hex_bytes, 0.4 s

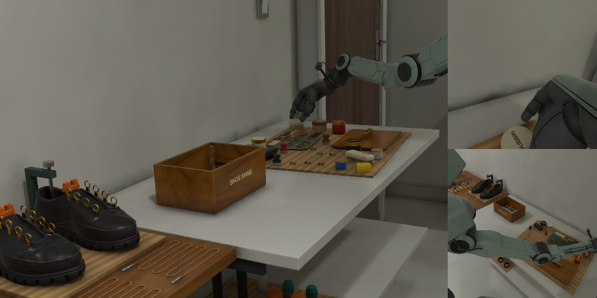R 252 420 2151, -51 83 -22, -34 4 94, 41, tips 20 15 149, 20 97 150, 7 53 90, -13 48 80. Base. Camera 481, -1 24 97, 100 5 0

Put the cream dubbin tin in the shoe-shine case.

7987FF8A0800800800A3F800800800800800800800800800800800800800800800
